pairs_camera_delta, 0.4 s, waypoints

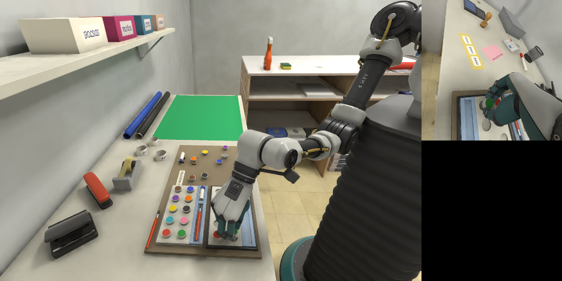R 57 228 533, 1 85 52, -62 41 -66, 17, tips 15 30 124, 24 61 126, 6 61 125, -10 43 56, -22 42 51. Base. Camera 1374, -1 -85 -52

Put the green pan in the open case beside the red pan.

position x=+0 y=+3 z=+2 rotation rx=+0.1 ry=-0.3 rz=-0.5 grip=-15 thumb thumb_x=+1 thumb_y=+14 thumb_z=-4 index index_x=-1 index_y=-8 index_z=-3 middle middle_x=+0 middle_y=-6 middle_z=-2 ring ring_x=+0 ring_y=+0 ring_z=+0 little little_x=+0 little_y=+0 little_z=+0 | base forward=+0 left=+0 turn_left=+0.0
